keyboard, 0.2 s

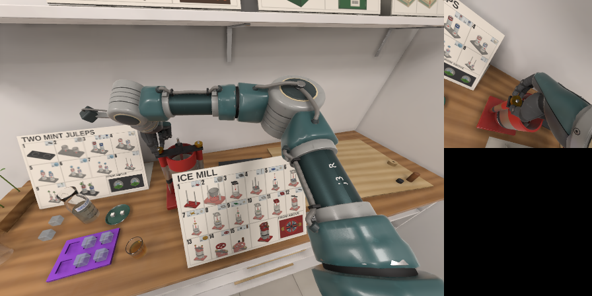R -218 308 397, -1 100 0, -12 0 99, 20, tips 16 29 124, 24 62 125, 6 65 125, -10 42 57, -22 42 51. Base. Head -14 37. Camera 573, 0 61 79, 100 0 0

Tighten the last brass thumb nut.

> f1 e23 x15 thumb -1 -4 2 index 1 3 1 middle 0 3 2 ring -1 1 -1
